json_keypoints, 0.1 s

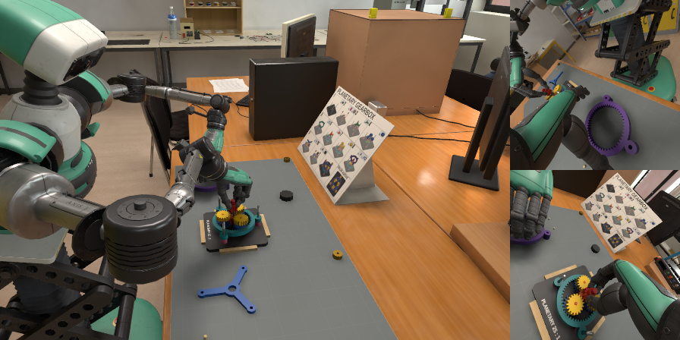R 487 0 836, 2 2 -100, 85 53 3, 9, tips 15 34 124, 23 59 126, 6 56 125, -10 43 56, -22 42 51. L 429 255 801, -1 0 -100, 41 91 0, 96, tips 15 32 111, 21 -125 111, 4 -126 113, -13 -126 109, -29 -121 89. Base. Camera 401 -784 1377, 16 86 -49, 98 -17 2
{"right": {"points": [483.9, -2.5, 955.7, 474.5, -7.8, 835.3, 499.0, 7.6, 836.2], "thumb": [15.2, 33.7, 124.5], "index": [23.4, 59.4, 125.6], "middle": [5.7, 55.8, 124.6], "ring": [-10.4, 42.8, 56.3], "little": [-22.2, 42.1, 51.1]}, "left": {"points": [430.4, 255.0, 920.8, 453.1, 308.1, 800.7, 405.8, 202.2, 801.0], "thumb": [15.3, 32.0, 111.0], "index": [20.8, -125.2, 111.4], "middle": [4.0, -125.7, 112.7], "ring": [-12.5, -126.1, 108.6], "little": [-29.5, -120.7, 88.7]}, "base": [0.0, 0.0, 0.000]}

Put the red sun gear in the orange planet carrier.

{"right": {"points": [484.8, -0.3, 952.1, 478.9, -4.8, 831.9, 496.5, 4.5, 832.4], "thumb": [15.6, 46.0, 120.7], "index": [22.3, 53.9, 123.9], "middle": [5.7, 49.8, 121.6], "ring": [-10.7, 42.2, 55.8], "little": [-21.5, 41.3, 50.7]}, "left": {"points": [430.4, 254.9, 920.4, 453.1, 308.0, 800.3, 405.7, 202.1, 800.6], "thumb": [15.2, 32.5, 111.1], "index": [20.9, -124.4, 111.4], "middle": [4.0, -125.7, 112.8], "ring": [-12.6, -125.9, 108.5], "little": [-29.7, -121.6, 87.6]}, "base": [0.0, -0.1, 0.000]}
